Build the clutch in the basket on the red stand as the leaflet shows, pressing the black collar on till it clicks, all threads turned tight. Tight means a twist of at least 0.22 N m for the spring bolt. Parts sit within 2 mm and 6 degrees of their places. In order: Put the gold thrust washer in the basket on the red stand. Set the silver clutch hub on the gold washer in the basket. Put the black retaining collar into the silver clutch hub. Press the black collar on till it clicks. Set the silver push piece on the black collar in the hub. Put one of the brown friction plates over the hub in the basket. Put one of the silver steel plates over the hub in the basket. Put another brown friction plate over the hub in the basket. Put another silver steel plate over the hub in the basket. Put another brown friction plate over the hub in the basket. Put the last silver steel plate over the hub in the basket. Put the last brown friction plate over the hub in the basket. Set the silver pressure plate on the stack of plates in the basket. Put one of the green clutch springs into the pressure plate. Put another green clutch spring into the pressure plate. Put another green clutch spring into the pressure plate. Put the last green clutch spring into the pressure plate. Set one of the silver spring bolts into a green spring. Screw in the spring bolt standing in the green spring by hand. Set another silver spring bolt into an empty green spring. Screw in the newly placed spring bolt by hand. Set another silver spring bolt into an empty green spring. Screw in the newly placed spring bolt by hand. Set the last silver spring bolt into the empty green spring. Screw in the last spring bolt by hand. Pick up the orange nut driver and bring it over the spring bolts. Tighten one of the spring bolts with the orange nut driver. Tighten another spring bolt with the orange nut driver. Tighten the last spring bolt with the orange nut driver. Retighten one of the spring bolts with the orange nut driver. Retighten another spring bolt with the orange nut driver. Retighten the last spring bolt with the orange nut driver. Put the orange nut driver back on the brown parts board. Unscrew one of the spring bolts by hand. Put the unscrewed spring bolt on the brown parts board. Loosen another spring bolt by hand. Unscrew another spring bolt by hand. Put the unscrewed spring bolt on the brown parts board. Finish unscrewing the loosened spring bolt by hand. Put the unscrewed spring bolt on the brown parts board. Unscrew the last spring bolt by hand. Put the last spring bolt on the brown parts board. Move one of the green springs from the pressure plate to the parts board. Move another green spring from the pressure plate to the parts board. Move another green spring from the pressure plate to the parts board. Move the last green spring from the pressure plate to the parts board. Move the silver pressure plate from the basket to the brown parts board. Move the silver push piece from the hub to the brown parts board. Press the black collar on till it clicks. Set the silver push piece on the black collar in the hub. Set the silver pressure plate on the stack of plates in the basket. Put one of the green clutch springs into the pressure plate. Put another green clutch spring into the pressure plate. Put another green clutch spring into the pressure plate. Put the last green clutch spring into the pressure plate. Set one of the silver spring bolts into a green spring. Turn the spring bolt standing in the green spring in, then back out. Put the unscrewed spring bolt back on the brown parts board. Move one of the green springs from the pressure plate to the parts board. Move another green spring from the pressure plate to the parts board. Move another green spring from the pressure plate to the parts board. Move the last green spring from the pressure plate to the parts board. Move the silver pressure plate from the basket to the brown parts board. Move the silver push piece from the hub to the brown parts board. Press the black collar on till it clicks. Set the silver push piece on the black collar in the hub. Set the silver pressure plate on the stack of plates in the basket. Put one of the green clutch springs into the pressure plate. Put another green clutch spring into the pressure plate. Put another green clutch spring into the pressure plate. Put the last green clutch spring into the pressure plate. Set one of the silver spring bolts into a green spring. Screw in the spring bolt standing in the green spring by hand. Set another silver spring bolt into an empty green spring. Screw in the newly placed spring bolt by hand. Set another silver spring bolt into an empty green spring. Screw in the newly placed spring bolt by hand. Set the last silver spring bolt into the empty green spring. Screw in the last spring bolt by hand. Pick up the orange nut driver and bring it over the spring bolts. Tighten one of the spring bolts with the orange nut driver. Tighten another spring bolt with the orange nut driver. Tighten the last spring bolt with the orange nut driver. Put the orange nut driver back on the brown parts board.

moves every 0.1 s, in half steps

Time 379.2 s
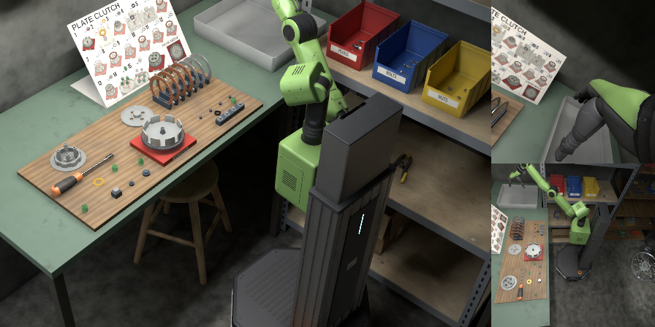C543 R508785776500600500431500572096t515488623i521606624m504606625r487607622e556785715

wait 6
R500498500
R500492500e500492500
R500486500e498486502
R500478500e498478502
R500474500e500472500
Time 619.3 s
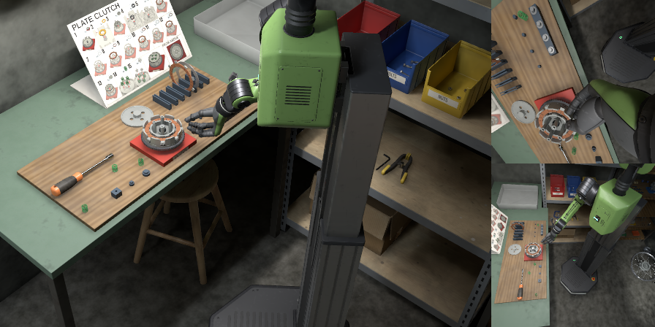C543 R473830652407531517532595504009t515534625i523559626m506558625r490540565e578778654

Rr500500501
Rt500498500i501503500m500503501
R500498506498504502500
R503498516494508504500i500502500m500502500
R504496532488514509500
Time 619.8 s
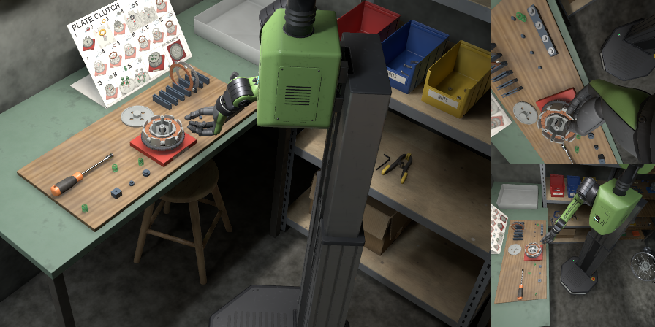C543 R473830654407530520530595500013t515532625i524561626m506561625r490540566e578777656

R502494544485522511500
R501492554481526513500
R497492560477528511500
R495492560477528511500
R491492561474528509500
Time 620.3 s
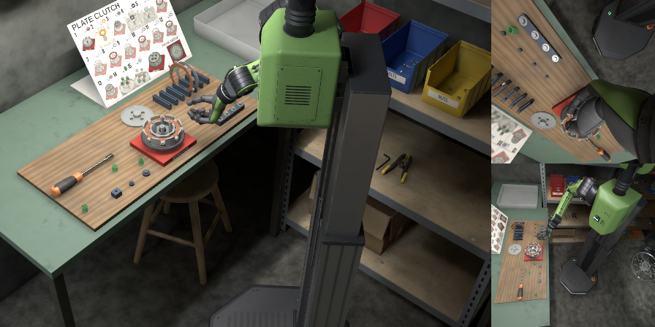C543 R473828669410525536518596476014t515532625i523561626m506561625r490540566e573763675

R487492559474528509500
R485492559474528507500
R483492559472528508500
R481494557472528508500
R477496557474528507500
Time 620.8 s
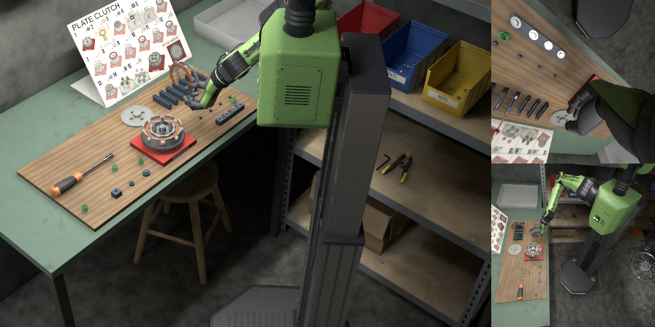C543 R469826685419530551502588452014t515532625i523561626m506561625r490540566e561747691

R475494557474528505500
R475494559472526506500
R475494559472526506500
R473494560472526506500
R473492560470526506500
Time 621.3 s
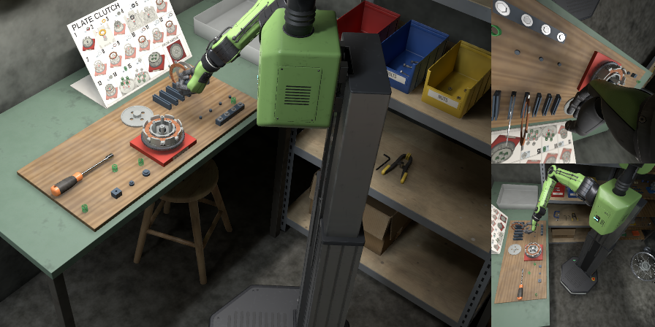C543 R463825701430540560485573434014t515532625i523561626m506561625r490540566e548735698

R475490561470524506500
R475488561470524506500
R478486563470524506500
R480484563468522504500
R484482563468520504500
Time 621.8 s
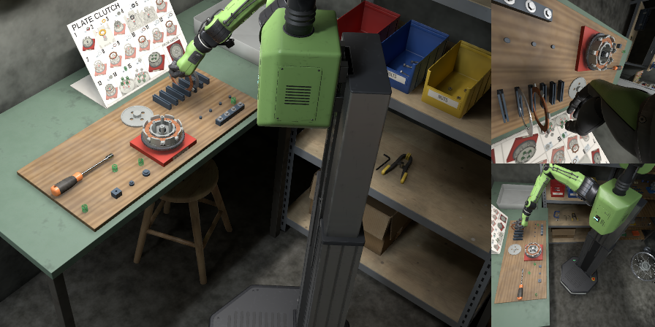C543 R457822717441554560467552421014t515532625i523561626m506561625r490540566e540727701

R488478563466520504500
R497478560466518506500
R511482555466518504500
R529492546466516504500
R544502534464514504500
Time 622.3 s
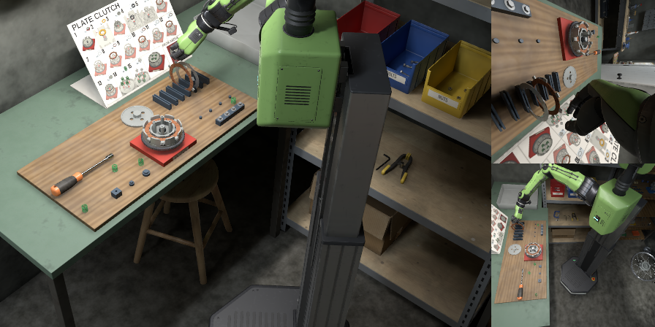C543 R460819731447569550453525415014t515532625i523561626m506561625r490540566e538726701

R555514511464512504500
R558522491464510502500
R555526475466508502500
R546526467468506502500
R532520472476504501500
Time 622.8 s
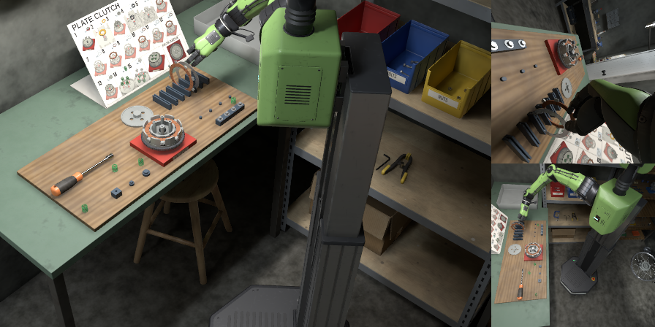C543 R474825726449580531446498416014t515532625i523561626m506561625r490540566e546734699

R521512481484502501500
R509506489492500500500
hold
hold
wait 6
R498502500500504498500
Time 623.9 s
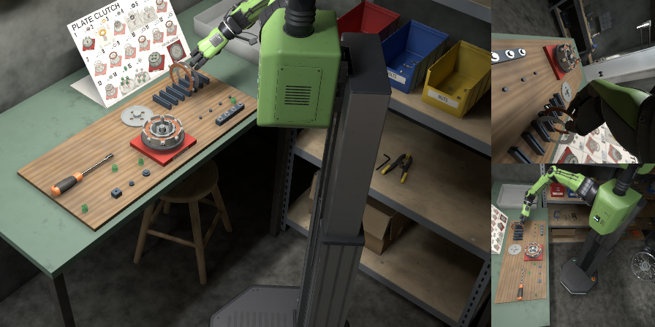C543 R476826724449581527446493416014t515532625i523561626m506561625r490540566e547736698

R494506502502508498500
R492510502504510496500
R492512502506512496500
R492512502506512496500
R492512502506514496500
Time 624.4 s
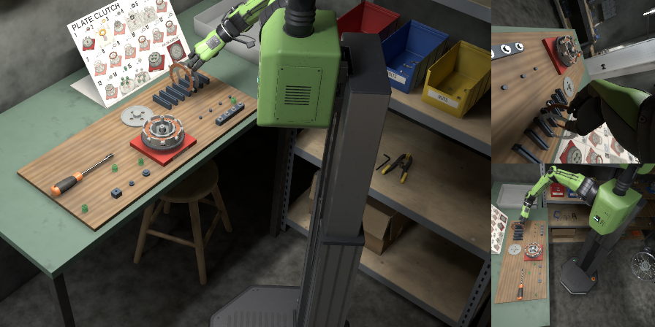C543 R474829725454582534438498421014t515532625i523561626m506561625r490540566e548736698

R494510502504514498500
R494510502502512498500
R494508502502512500500
R494506502500510500500
R496506502500510502500
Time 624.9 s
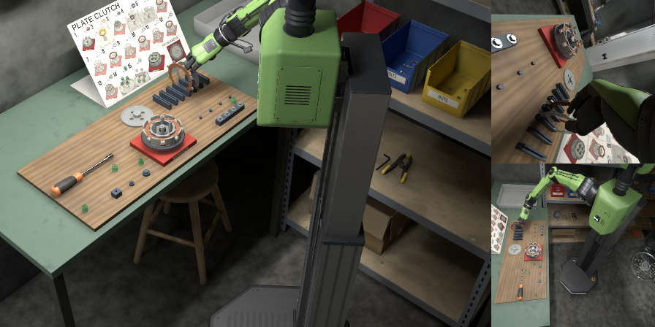C543 R473831726459582540430500429014t515532625i523561626m506561625r490540566e549738697

R496506502500510502500
R496506502498510502500
R496506500498510502500
R496508502500510500500
R494506500500508500500m501502501
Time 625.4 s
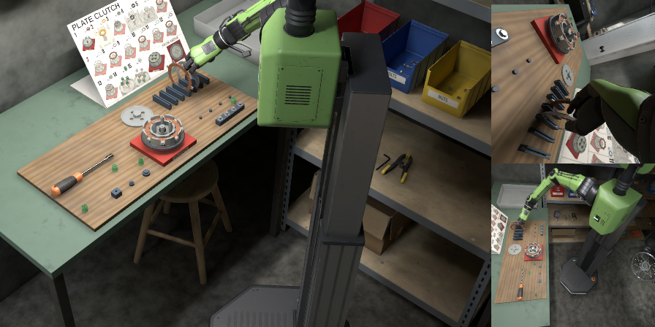C543 R472833727462582543424499435013t515532625i523561626m506559624r490540566e550741696

hold
Rm501504502
Rm500505502
Rt500506500i500494500m500497501
hold
Rt500506500i500494500m500496501
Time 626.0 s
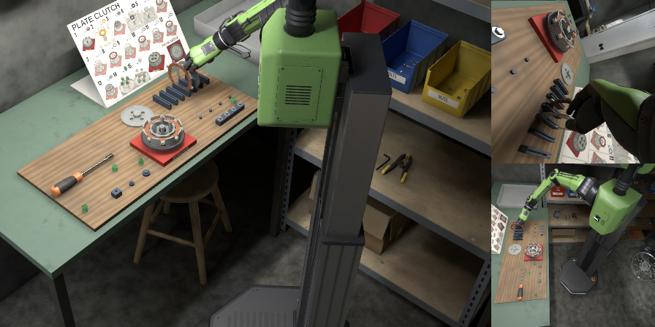C543 R472833727462582544423498437005t515536625i524557626m506556625r490540566e550741696

Rt500506500i500494500m500495500
Rt500502499i500498499m500499499
Rt501509496i499496497m499496497r500500499
Rt502517492i498494496m499493495r500500497
Rt503521491i498492496m499490494
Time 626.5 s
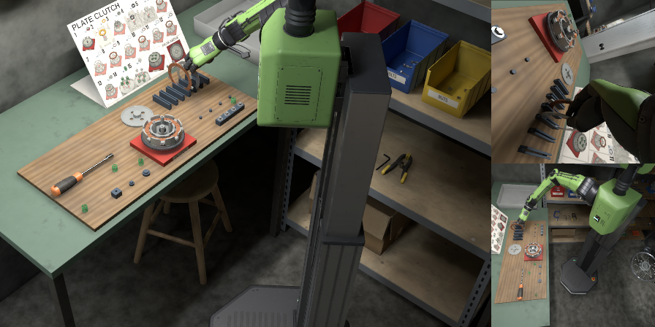C543 R472833727462582544423498437000t515540624i523552624m506554625r490540565e550741696

Rt503519492r500500497
R500498500500498500500r500500497
R500496500500496500500m499490495
R500496500502492502500r500500497
R500494500504490502500
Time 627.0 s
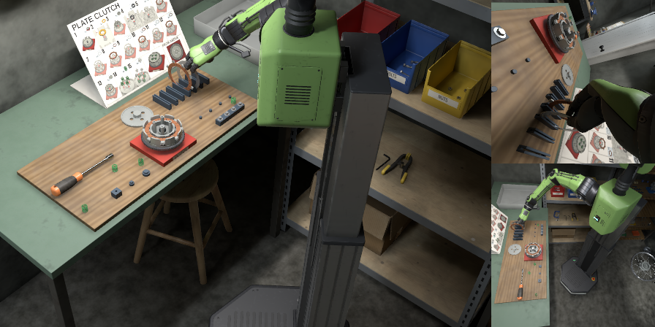C543 R472832727461581543425498434000t515541623i523552624m505554625r490540561e550741696

R500494500504490502500r500501497
R502494500504490502500
R502494498502488502500
R502492498502488502500r500501498
R500490500502488502500
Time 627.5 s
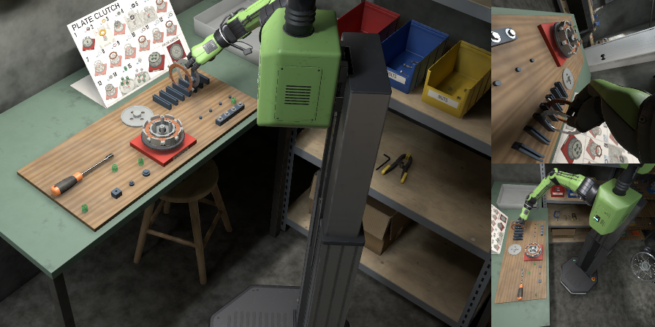C543 R472831727455579541431499427000t515541623i523552624m505553624r490541557e549740696

R500490500502490500500
R496482502500492496500t502518493r500502499
R492470506491494490500
R491460511487498485500
R491460511485500483500
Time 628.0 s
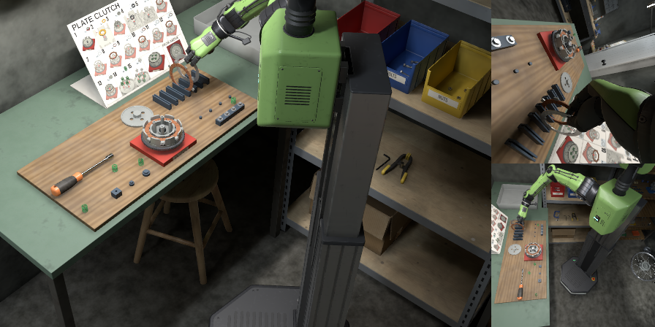C543 R471825728457583535436500423000t515541624i523552624m505553624r490544555e544733699

R490460507485500481500
R492462504483500481500
R490458505483500481500
R490456509483500481500
R490452509487494485500
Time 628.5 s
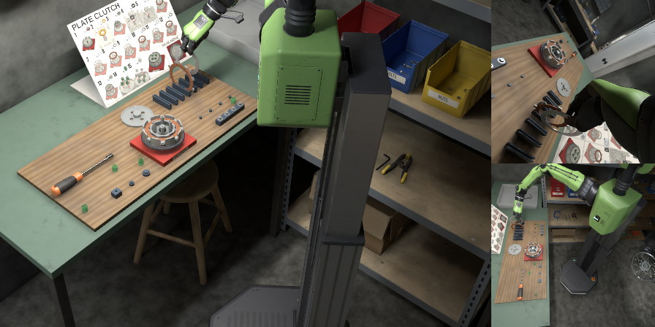C543 R469815729472593522436499423000t515541624i523552624m505553624r490544555e533721701

R494454508491488490500
R498460506496480500500
R504466504501472510500
R508470502505466516500
R512474501505464518500
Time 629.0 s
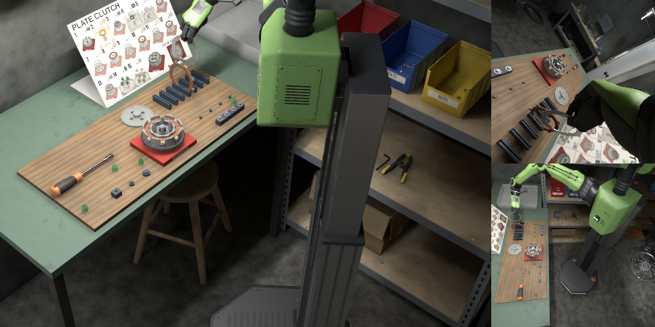C543 R469805730467593514452497412000t515541624i523552624m505553624r490544555e529718701

R512476501507466520500
R512478499507468522500
R512482495507468524500t501518493i498491497
R512486491507470524500
R511492487507470524500
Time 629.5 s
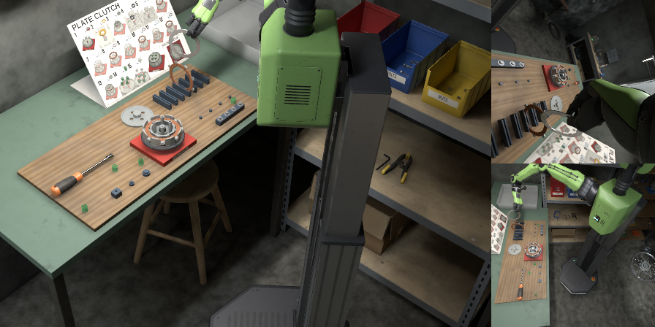C543 R471800730446584507481496402000t515541624i523553625m505553624r490544555e531719701

R511496485507472526500
R509502481508472528500
R509506479510474528500
R509510475512474527500
R511512473512476529500
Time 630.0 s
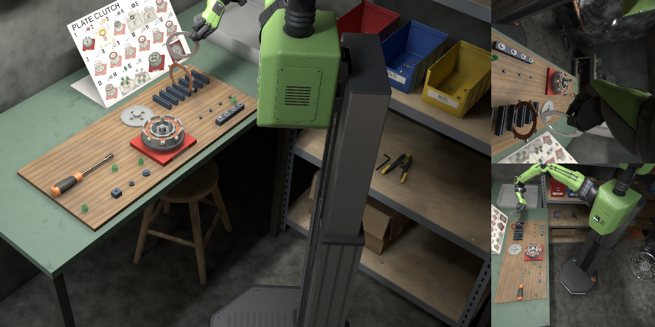C543 R473800725427568498505503400000t515541624i523552625m505553624r490544555e535723701

R512516471512476529500
R510518469512478529500
R508520469514478529500
R506520468514480531500
R506522466516480531500
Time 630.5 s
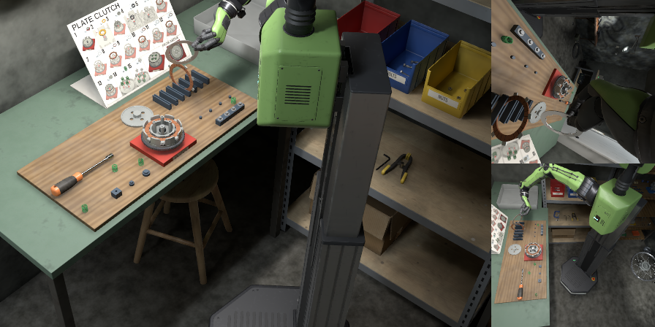C543 R475804717413547489522518404000t515541624i523552625m505553624r490544555e540727700

R506524464516482531500
R506526462518484531500
R506528460520484531500
R504532460524486529500
R502536460526490527500t500517493i498490496m500492496
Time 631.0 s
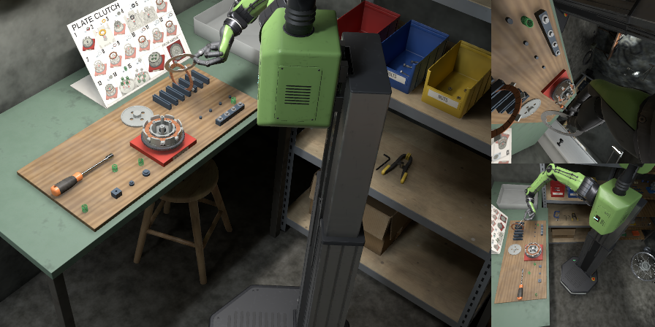C543 R476810707405525482527541413000t515541624i523552625m505553624r490544555e546732699

R500538460528492526500
R500538458529494524500
R500540458531496522500
R498540458533498520500
R494538456535498518500
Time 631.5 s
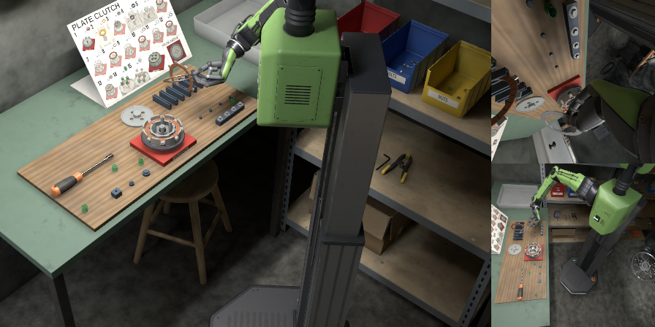C543 R475819696402508482519568429000t514541624i523552625m505553625r490544555e554738696

R491536452535500516500
R489534451537500514500
R487530447537502510500
R485526443538504506500
R485520439538508502500
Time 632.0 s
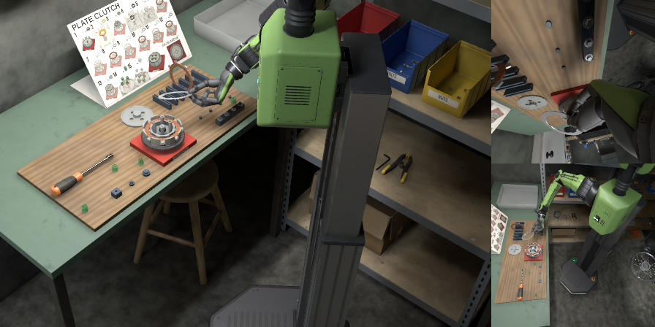C543 R472828683401503485509589455000t514541624i523552625m505553625r490544555e561745692

R482514437538512498500
R482506437536516496500
R484496437534520492500
R485488439532522490500
R487482441527526488500
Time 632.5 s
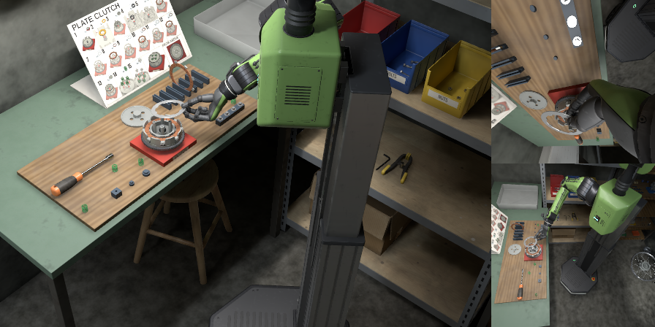C543 R468829667400509501509598483000t514541624i523552625m505553625r490544555e570757682

R485480441523528487500
R483482443521526481500
R481490449515524477500
R484498461509518477500
R488502473503512482500
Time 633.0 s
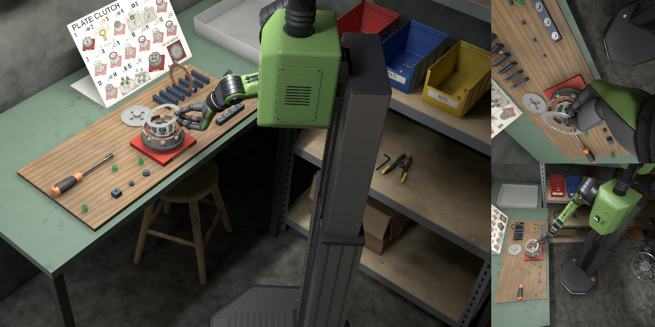C543 R464826655406523525523597496000t514541624i522552625m505553625r490544555e572781656

R493502484501506488500
hold
hold
hold
hold
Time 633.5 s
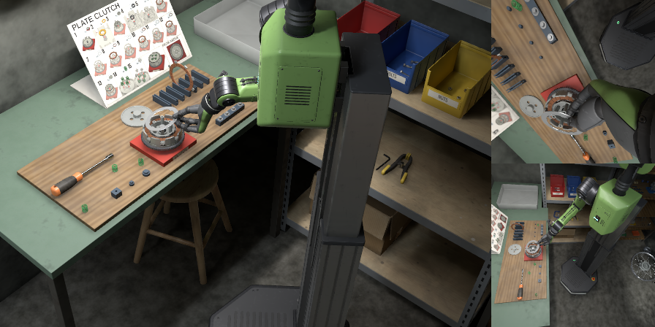C543 R463826653408528527528596496000t514541624i522552625m505553625r490544555e569785650

hold
hold
hold
R500502500
hold
hold
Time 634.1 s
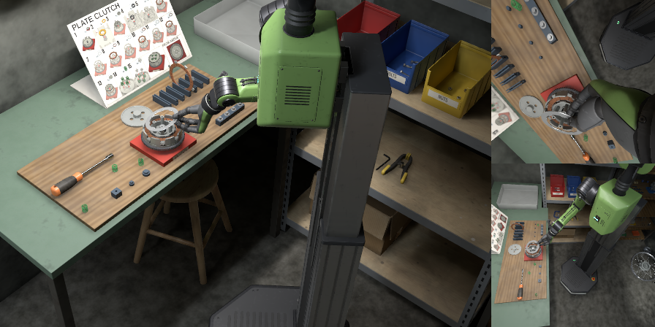C543 R463826653408528527528596496000t514541624i522552625m505553625r490544555e570785650

hold
R498504502498500502500
R496510504496502504500
R496514504494502506500
R496516504494504506500
R498518502494502504500
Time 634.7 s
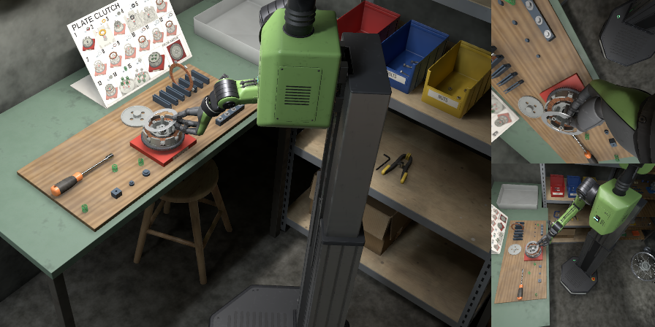C543 R462829654407525528524597492000t514541624i522552625m505553625r490544555e570785651

R498518500
R500516500498500502500
R500512500
R500508500
Rt500513495i499492497m500495498
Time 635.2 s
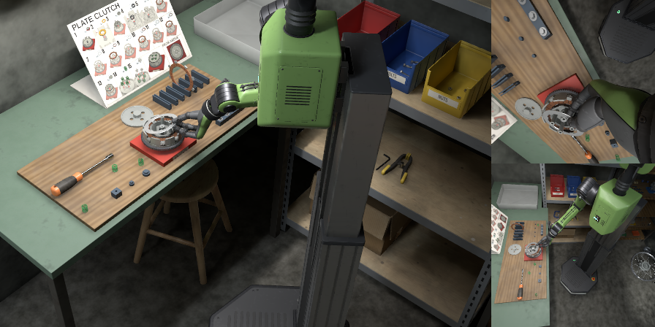C543 R462832654407524528522597491000t514540624i522552625m505551624r490544555e570785649

Rt500505498i500498499m500499499
Rt500500499i500501500m500502500
Rt500499499i500503500m500504500
Rt500499500i500504500m500506501
Rt500499500i500504500m500507502
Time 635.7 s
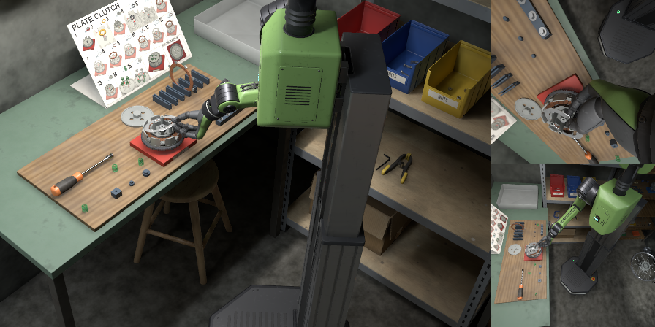C543 R462832654407524528522597491000t514537624i523554625m505550622r490544555e570785649

Rm500508502
Rm500509503
Rm500510503
R500504502m500511504
R506502502500500498500m500512504
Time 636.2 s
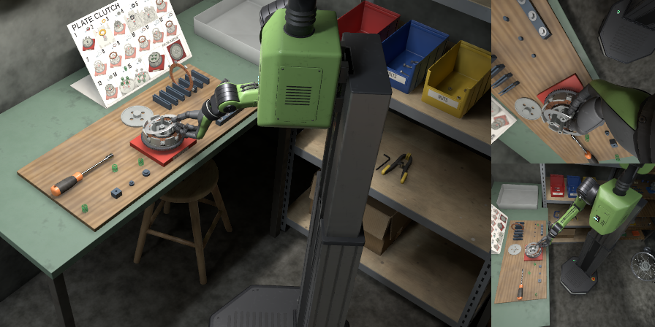C543 R462832654407524528522597491003t514536624i523557625m505551622r490544555e570785649

R536500492498498496500m500513504
R563498486496498494500m500513504
R555486487496498496500m500506502
R532476492498498500500i500501500m500496499r500498504
R510482495t500499500m501494499r500497506
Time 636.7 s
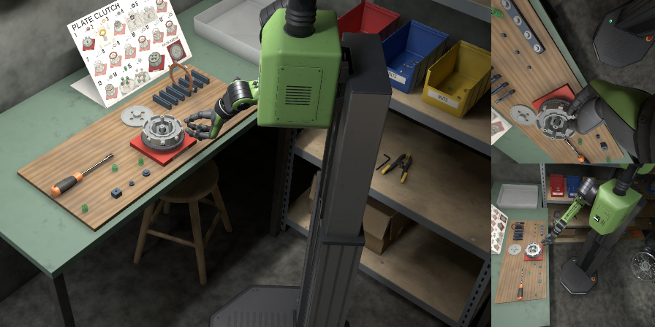C543 R472830651407527525525596488009t514536624i523557625m505563626r490543556e578779652

R502494498500500500500i501501500r500498507
R498500500r500499506
Ri501501501r500499505
Rt501500500
hold
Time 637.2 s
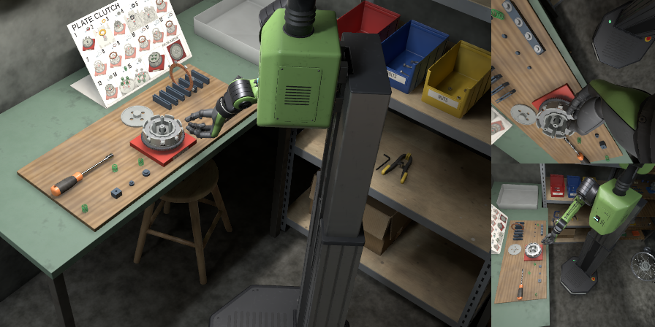C543 R473829651407527525525596488009t514535624i524559626m506559625r490540566e579778653

hold
R500502506496504502500t500497500i500502499m500502500
R505504514492508504500
R512508527484512509500i500502500m500502500
R514512537479516511500
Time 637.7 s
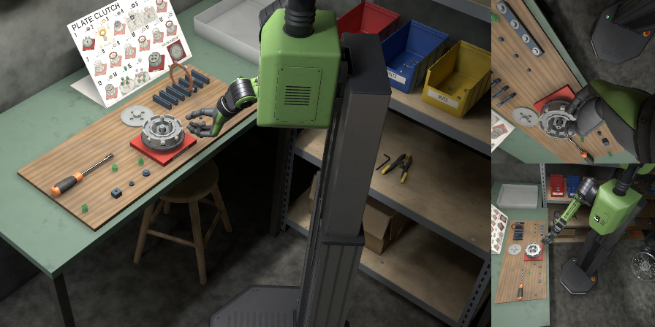C543 R474830654408525529521596482013t515533624i524561625m506561625r490540566e579775658

R515514547473518512500
R511514549469520512500
R507514550467518510500
R503514550464518508500
R501514550464518506500
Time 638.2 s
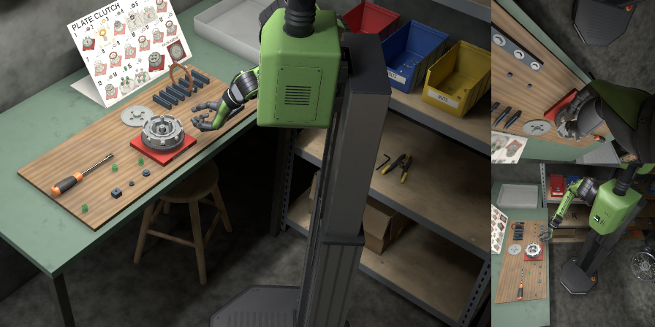C543 R476833667411526537506588454014t515532624i524561626m506561625r490540566e575761676

R497512550464518506500
R497512548464516504500
R495510550464516502500
R495508550464516502500
R493506550462516502500
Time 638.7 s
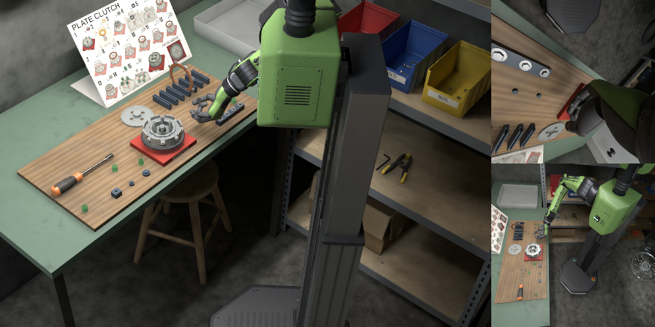C543 R475837680415535540495569428014t515532624i524561626m506561625r490540566e567750687

R495504550462514502500
R495500552464514500500
R495498552464516500500
R495496552464516500500
R499492552464516500500
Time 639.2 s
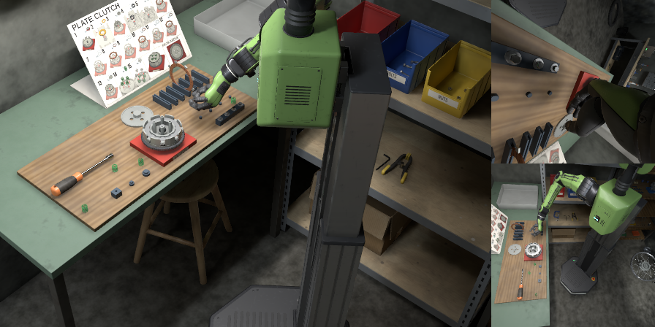C543 R474837693420548537484541410014t515532624i524561626m506561625r490540566e560745692

R501488552464514500500
R503486552464516500500
R503482552464516500500
R503478552464516500500
R505476552464516500500
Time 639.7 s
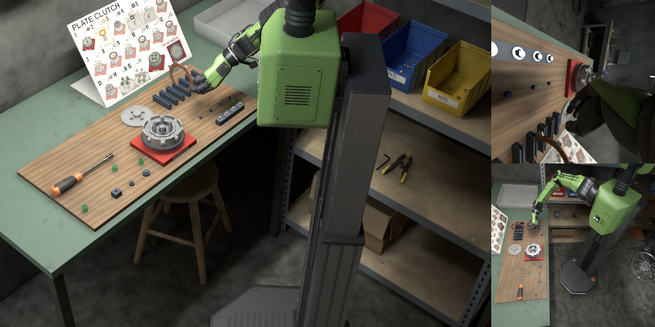C543 R475834706425560529471510405014t515532624i524561626m506561625r490540566e556744694

R501474548466516502500
R496474542470516502500
R492480531478514501500
R489486519486510501500
R492494508
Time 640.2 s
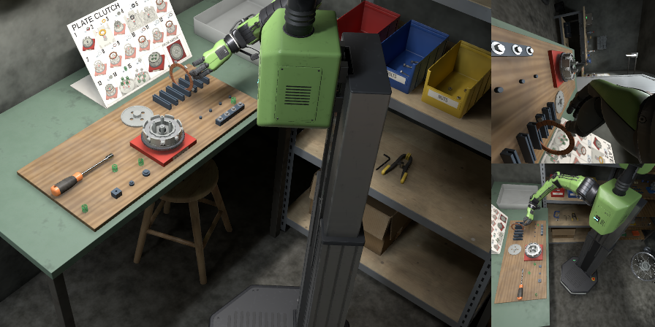C543 R474828716428565523460488409014t515532624i524561626m506561625r490540566e553746694

hold
R500500500
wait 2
R496504502502504500500
R492508502504508498500
R488510505506510496500
